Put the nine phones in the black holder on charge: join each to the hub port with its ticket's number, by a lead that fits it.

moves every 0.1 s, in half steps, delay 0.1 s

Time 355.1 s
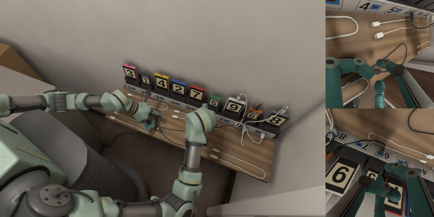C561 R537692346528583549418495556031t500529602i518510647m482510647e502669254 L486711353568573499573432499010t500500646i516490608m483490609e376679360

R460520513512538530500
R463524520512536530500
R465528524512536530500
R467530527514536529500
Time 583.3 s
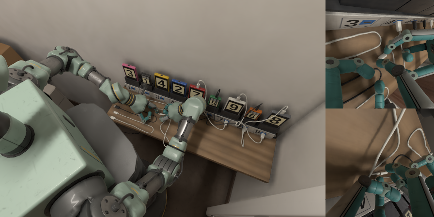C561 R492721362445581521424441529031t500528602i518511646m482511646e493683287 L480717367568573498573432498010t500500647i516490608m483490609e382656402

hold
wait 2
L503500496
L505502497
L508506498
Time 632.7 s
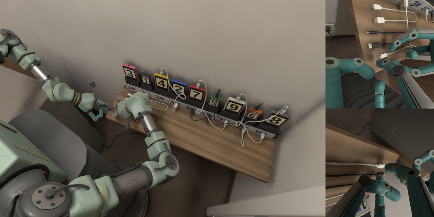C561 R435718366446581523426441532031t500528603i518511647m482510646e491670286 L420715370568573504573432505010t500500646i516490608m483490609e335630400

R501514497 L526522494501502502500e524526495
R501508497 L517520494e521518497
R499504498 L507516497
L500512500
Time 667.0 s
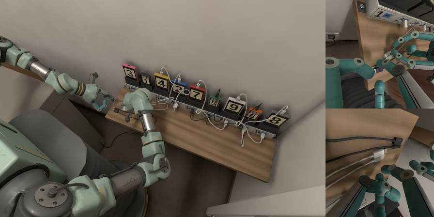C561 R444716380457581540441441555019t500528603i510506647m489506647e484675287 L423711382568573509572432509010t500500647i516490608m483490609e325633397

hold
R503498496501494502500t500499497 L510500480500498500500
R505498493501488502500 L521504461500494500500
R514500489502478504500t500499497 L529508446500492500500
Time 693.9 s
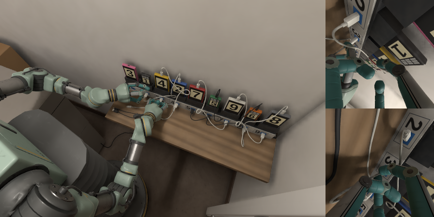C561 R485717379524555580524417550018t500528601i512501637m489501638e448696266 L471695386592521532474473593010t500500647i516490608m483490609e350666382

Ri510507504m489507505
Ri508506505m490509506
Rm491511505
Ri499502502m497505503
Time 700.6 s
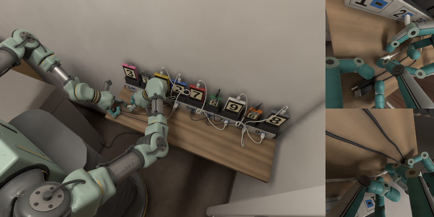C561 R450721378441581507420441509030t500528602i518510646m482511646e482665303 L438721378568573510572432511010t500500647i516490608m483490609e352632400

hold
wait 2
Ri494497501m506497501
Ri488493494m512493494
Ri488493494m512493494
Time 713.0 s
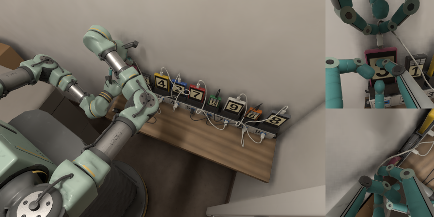C561 R451666409522587544469549418012t500528599i507501641m493501641e476634328 L447683404550500587579458455010t500500647i516490608m483490609e364654388

R501504497
R501506497
R501508497
R500512496
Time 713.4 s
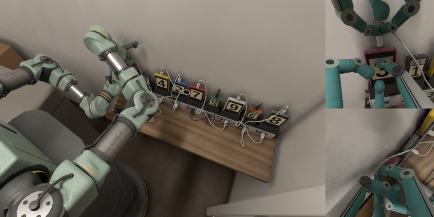C561 R451666409522587544469549418012t500528599i507501641m493501641e476635327 L447683404550500587579458455010t500499646i516490608m483490609e364654388

R500514496
R500516496
R500516496t500500502
Lt500507503
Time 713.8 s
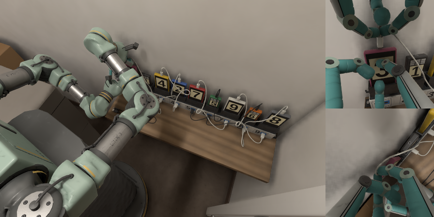C561 R451668408522587544469549419012t500528599i508498640m493499640e476636327 L447683404550500587579458455010t500500647i516490608m483490609e364654388

R498512496i490503497m509502497
R499512498t500500498
Rm509503497 Lt500506504
Rt500499498
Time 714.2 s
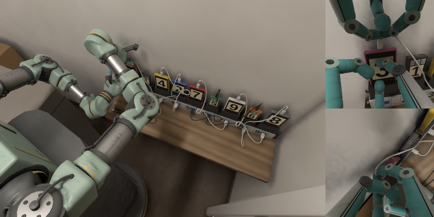C561 R451669408522587544469549419013t500528600i508498639m493498640e476636327 L447683404550500587579458455010t500500646i516490608m483490609e364654388

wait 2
R501508497
R501512497 Lt500507503
R501516497
R501520497
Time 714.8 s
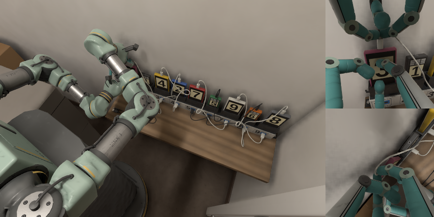C561 R451669408522587544469549419012t500527599i507498639m493498639e476636327 L447683404550500587579458455010t500500647i516490608m483490609e364654388

R503524496
R503528496
R505526496t500500499
Rm508505499
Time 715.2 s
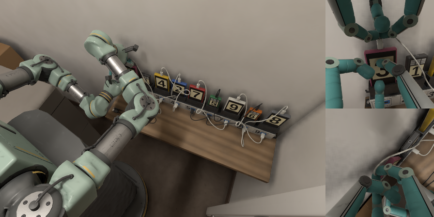C561 R451670408522587545469550419014t500527599i507495638m492495638e476637326 L447683404550500587579458455010t500501647i516490608m483490609e364654388

R505516497
R506508499t500500501
R507498501
R506492504
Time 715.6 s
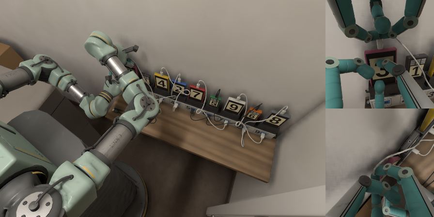C561 R451670408522587545469550419014t500527598i507494638m492494638e477637326 L447683404550500587579458455010t500500647i516490608m483490609e364654388

R506490504 Lt500506503
R505490502t500501502i491504497
Ri491502496m509501497
Rt500500499i490500495m510500496 Lt500506503
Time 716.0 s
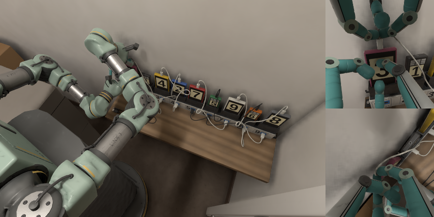C561 R451668409522587544469549418012t500527600i506499640m491499640e476635327 L447683404550500587579458455010t500500647i516490608m483490609e364654388

Rm510500496
hold
hold
Ri506503500m494503500
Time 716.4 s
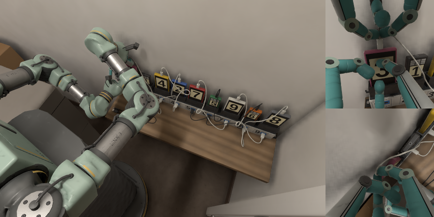C561 R451668409522587544469549418012t500527598i506500640m492500640e476635327 L447683404550500587579458455010t500500646i516490608m483490609e364654388

Rt500500501
Rm494503499 Lt500505504
Rt500501502i507504500m494504499
Rt500501502i509507504m492507504
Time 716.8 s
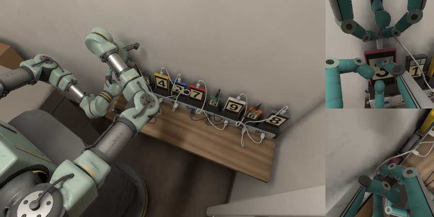C561 R452668409522587544469549418021t500527600i512503640m485503639e476635327 L447682404550500587579458455010t500499647i516490608m483490609e364654388

Ri506506504m497506504 Lt500506503
Rt500499498i501504503m501503503 Lt500507503
Ri500502503m502502503
Ri500502502
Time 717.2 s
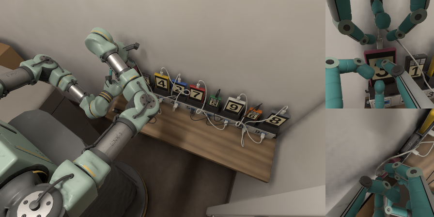C561 R452668409522587544469549418028t500527599i518509645m483509645e476635327 L447683404550500587579458455010t500500647i516490608m483490609e364654388

Ri501501502m499502503
Ri500501501
Rt500501501
hold
Rt500501502 Lt500507503
R500496496t500500502 L503498505
R499496494t500500502 L502498504
R496492487504500498500 L499498498
R492490479511500495500 L496496491
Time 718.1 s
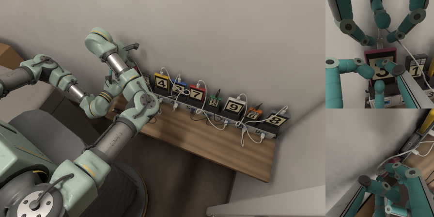C561 R451668409522587544469549418031t500528602i518511646m481511647e477635327 L447683404550500587579458455010t500500647i516490608m483490609e364655388

R490488469520500490500 L490496480
R488486461528502489500 L483496468
R488490457528506493500e519540471 L476500459494502501500t500497499
R489496454522512500500 L468506453487504500500t500495498
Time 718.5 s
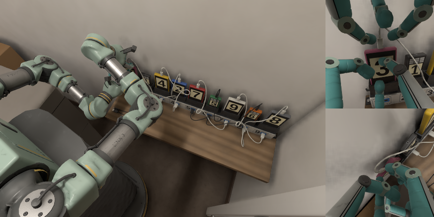C561 R450666405526581553471559424031t500528602i518511646m481511647e480639323 L446683402550500587579458455014t500506650i516490608m483490609e362657387

R493506452512518512500 L465514455476508501500t500495497
R495514453500524522500 L464522462468510502500t500497498
R500520453492528530500 L465528468459512502500
R504524454488530535500 L466532470455514504500
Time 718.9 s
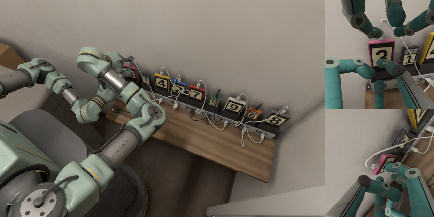C561 R449668398526579555460561431031t500528602i518511646m481511647e482644320 L440686395553512584577452458010t500501647i516490608m483490609e356657388

R503526452487530537500 L466532472454514502500
R505526451487532537500 L464532471454516502500
R504524449487532537500 L464530471454516502500
R505524451487532537500 L464530471453516503500e457446530
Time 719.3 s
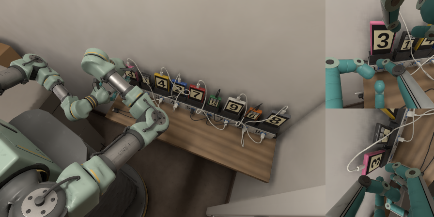C561 R449673390518587546438546437031t500528602i518511646m481511647e485647316 L435692390560533573575443465010t500500647i516490608m483490609e348652392

R503524452487530537500 L464532471453514503500
R503526452485530538500 L465532473453514503500
R505526451484530536500 L465532473453514503500
R505526451485530538500e521524461 L465532473453514503500
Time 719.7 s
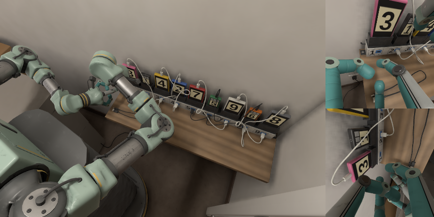C561 R449677383506593537420526446031t500528602i518511646m481511647e489649311 L429698386564551557573436475010t500500647i516490608m483490609e340644396

R503528452487530537500e518530458 L465532473453514505500
R499532456487532537500e511536459 L466532472454516502500
R494536465486532536500 L466532472454516502500
R488542475486530536500 L465534473453516503500
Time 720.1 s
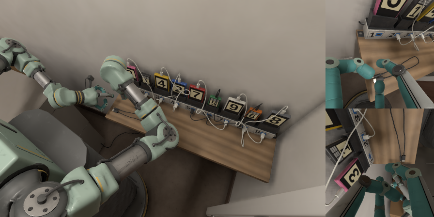C561 R449682375492595530408504460031t500528602i518511646m481511647e492654304 L423704381567564536572432486010t500500647i516490608m483490609e331637397

R482546482487530537500 L467530474454514502500
R480550485487530537500 L468532475455514504500
R479552488487532537500 L473526477461512503500
R479552488487532537500 L479518484471510500500
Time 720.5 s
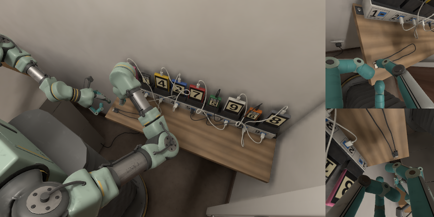C561 R446690372477594525404482477031t500528602i518511646m481511647e490661299 L418710377568572514573431498010t500500647i516490608m483490609e325631398

R477552489487532537500e471552467 L487510486480506501500
R477552489487530537500
R477552489487530537500 L497500495
R477552489487530537500
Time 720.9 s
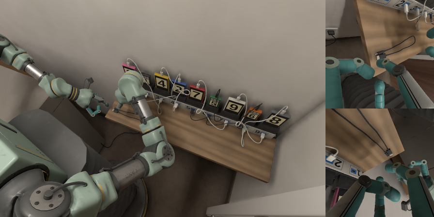C561 R442699371462589523408462496031t500528602i518511646m481511647e486669294 L416713375568573503573432503010t500500647i516490608m483490609e323630398

R477552489489532537500
R476554487489532537500
R477552489488530535500
R479550488488528535500
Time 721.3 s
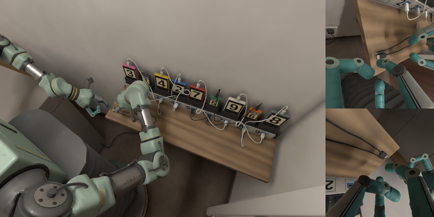C561 R438708370448582525419444515031t500528602i518511646m481511647e481676287 L416713375568573503573432503010t500500647i516490608m483490609e323630398

R481542489490524529500
R485532492492520524500e471528476
R490520494
R496510495497508508500
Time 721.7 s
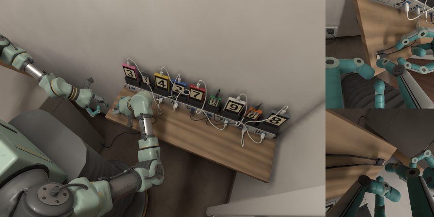C561 R435714369439574528431433528031t500528602i518511646m481511647e477681283 L416713375568573503573432503010t500500647i516490608m483490609e323630398

hold
hold
hold
hold
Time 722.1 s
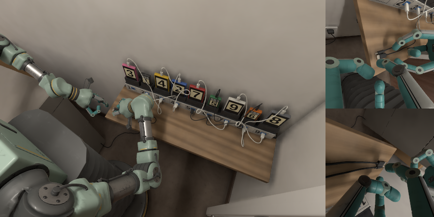C561 R434716369438573528434432531031t500528602i518511646m481511647e476682282 L416713375568573503573432503010t500500647i516490608m483490609e323630398

hold
L501498497
hold
L503500496
hold
L501498497
hold
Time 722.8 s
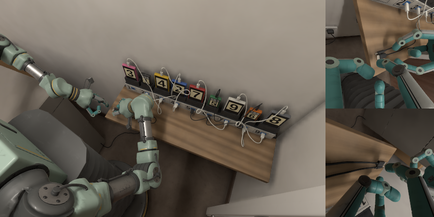C561 R434716369438573528434432531031t500528602i518511646m481511647e476682282 L416713375568573503573432503010t500500647i516490608m483490609e324630398

hold
R505500496 L505502496
R509504491 L509506496500502500500
R516510483500502500500 L517516494
R524516477 L522522491500504500500
R529520473502504499500 L522526491500504500500
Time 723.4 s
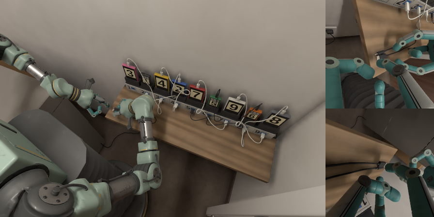C561 R436717367438573529434432531031t500528602i518511646m481511647e477682280 L418715375568573503573432502010t500500647i516490608m483490609e326632398

R529524473 L519526493
R523522478 L511522495
R516520483500502500500 L503516496
R507516492 L497512499
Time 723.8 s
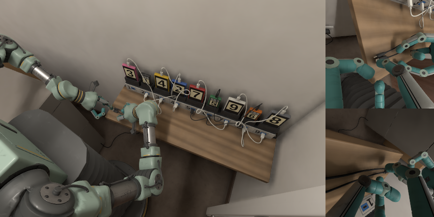C561 R440721364439573530434432531031t500528602i518511646m481511647e478683275 L420719374568573501573432501010t500500647i516490608m483490609e329635398

R501512497 L496508500
R495506504 L496506500
R494502510
R492500515
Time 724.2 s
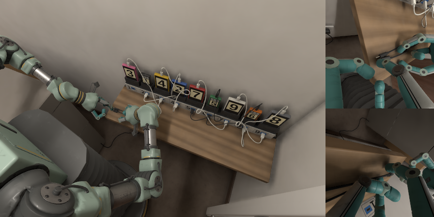C561 R440723364439573530434432532031t500528602i518511646m482511647e477684276 L420720374568573501573432501010t500501647i516490608m483490609e329636397

R491500518 Lt500499500
R488500517m500499499 Lt500498500
R486498518
R483498515i500499501m499498500
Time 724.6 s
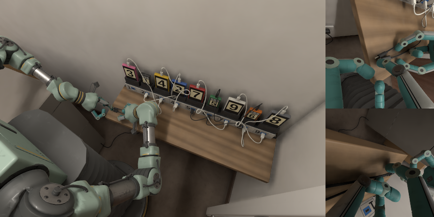C561 R439723367439573530434432532030t500528602i518511646m483511646e476683279 L420720374568573501573432501010t500501647i516490608m483490609e328636397

R482498513 L499502498t500498499
R482498509i501498501m498499502
R480496505m498501502
R480496501
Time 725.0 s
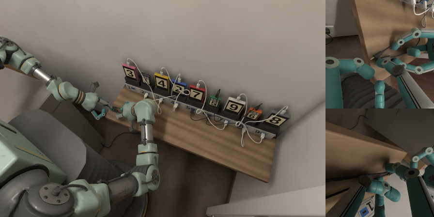C561 R436723369439573530434432532030t500528602i518510647m482510647e474683281 L420720374569573501573431501010t500501647i516490608m483490609e328636397

R481494498e487506504 Lt500498498
R487492495i500502499m501500499
R491492495i500503498
Ri500502499
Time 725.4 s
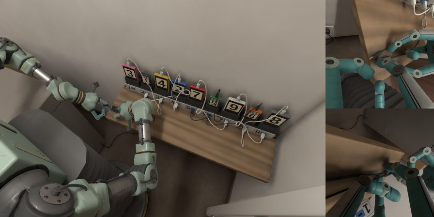C561 R433722369439573530434432532031t500528602i518510647m481510647e473684281 L420721374569573501573431501010t500500646i516490608m483490609e328636397

Ri501500500 Lt500498499
Ri500499501
hold
Lt500498500
hold
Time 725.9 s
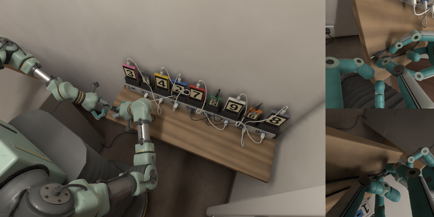C561 R433722369439573530434432532031t500528602i518511647m482510647e472684281 L420720374568573501573431501010t500500646i516490608m483490609e328636397

Ri492495498m509495497
Ri488493494m512493494
Ri488493494m512493494
Ri488493493m512494493
Ri489493492m511494492
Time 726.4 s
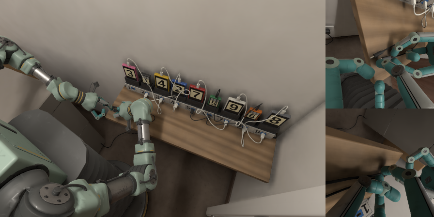C561 R433722369439573530434432532015t500528602i508505642m492504642e472684281 L420720374569573501573431501010t500500647i516490608m483490609e328636397

R501498497i489494492m511494492
Rt500500497i488495492
Rt500499497i487498492m511496493 Lt500499499
Ri486499492
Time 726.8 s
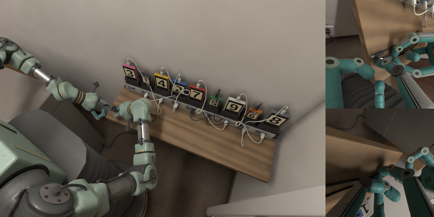C561 R433722369439573530434432532012t500528600i508501641m493501640e472684281 L420721374568573501573431501010t500500647i516490608m483490609e328636397

hold
hold
L498498496t500498499
Rt500501501 L495492498
R501496497t500501502m512497493 L488484497
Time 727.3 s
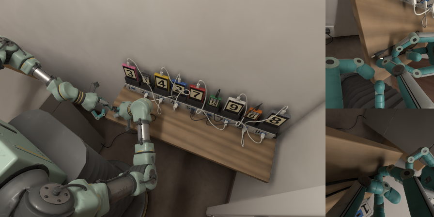C561 R433722369439573530434432532012t500527599i507501641m492501640e472684281 L419721374568573501573432501010t500499646i516490608m483490609e328636397

R499492498t500501502m514499492 L480470496t500501500
R498488496 L469456495t500501501
R498482496t500499498 L461446497
R500476496 L462448499
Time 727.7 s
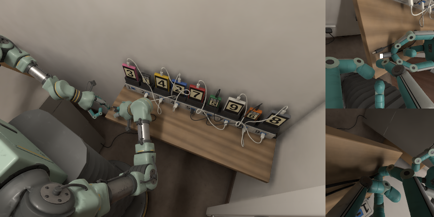C561 R433721369439573530434432532012t500528601i507501641m493501640e473684281 L415715374568573501573432501010t500500647i516490608m483490609e323631397

R501470497 L470456497
R501468497 L481472498500502500500
R501470497
R501474497
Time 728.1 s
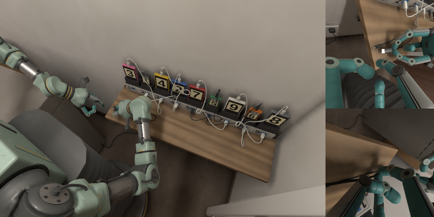C561 R433717369439573530434432532012t500527599i507501641m493501640e475683281 L411710374568573501573432501010t500500647i516490608m483490609e319626397

R502482499
R499488498 L500498496
hold
hold
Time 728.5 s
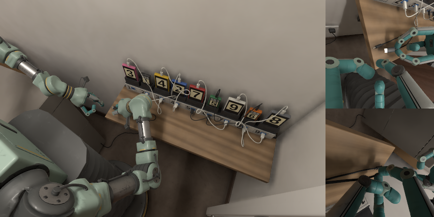C561 R433715369439573530434432532012t500527599i507501641m493501640e476682282 L411710374568573501573432501010t500500647i516490608m483490609e319626397

hold
hold
Re520486506
Re544470508
Re562458510
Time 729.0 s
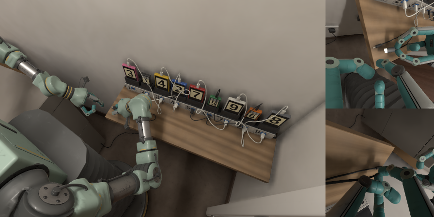C561 R432714369439573530434432532012t500527599i507501641m493501640e478681282 L411710374568573501573432501010t500500647i516490608m483490609e319626397

Re566450513
Re565446515
Re560444518
R501496497e557442521
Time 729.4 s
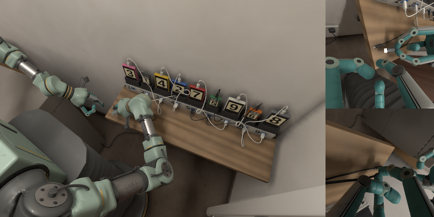C561 R433714369439573530434432532012t500527599i507501641m493501640e489673284 L411710374568573501573432501010t500500647i516490608m483490609e319626397

Re552440524
Re548438526
Re539442526
R503498496
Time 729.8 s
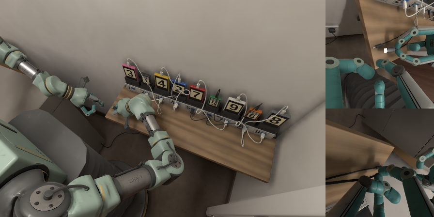C561 R433714369439573530434432532012t500527599i507501641m493501640e497663287 L411710374568573501573432501010t500500647i516490608m483490609e319626397

hold
hold
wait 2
R504496500500504500500 L504492500498496496500
R512494503500510500500 L511486504495492494500
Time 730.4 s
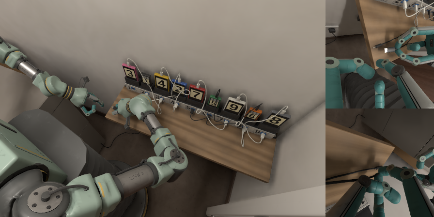C561 R433714369439573530434432532012t500527599i507501641m493501640e499661288 L411710374568573501573432501010t500500647i516490608m483490609e318626397

R523492507500522500500 L521474512489486487500
R532490507500532500500 L535464517484480481500
R534488506502540499500 L544456521480474476500
R530484501503544501500 L549452523478472473500
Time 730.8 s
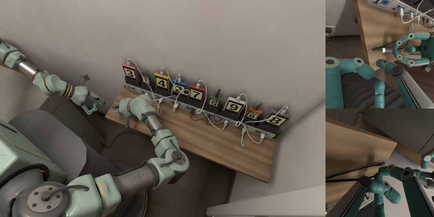C561 R437714370443573537439432540012t500527599i507501641m493501640e500661285 L415706376573568502567427511010t500500647i516490608m483490609e316629396

R517480490507548501500 L550448525477470471500
R503474479510548502500 L550448525477468471500
R490470469512548503500 L552446524474468470500
R481466465512548503500 L552448524474468470500
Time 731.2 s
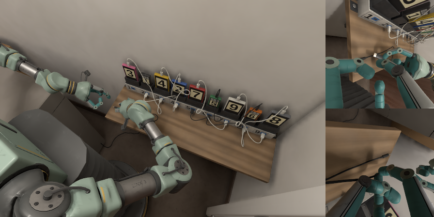C561 R440711369455572553451430552012t500527599i507501641m493501640e501665276 L423698381582556507552420531010t500500647i516490608m483490609e314634393

R477466462514548502500 L552448526476468469500
R477466462515548504500 L552448526476470469500
R479468466515548504500 L550450525477470471500
R482472473515550504500 L546452522478472473500
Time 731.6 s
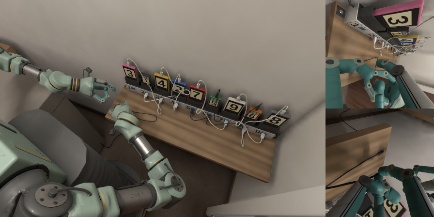C561 R436706364469567568466426558012t500527599i507501641m493501640e493676265 L432689385589544515531419550010t500500647i516490608m483490609e315642391

R489482490514550502500 L536462516483478479500
R495492509514550502500 L528472511488484484500
R507504532514548502500 L516482506
R513514549514548502500e408546511
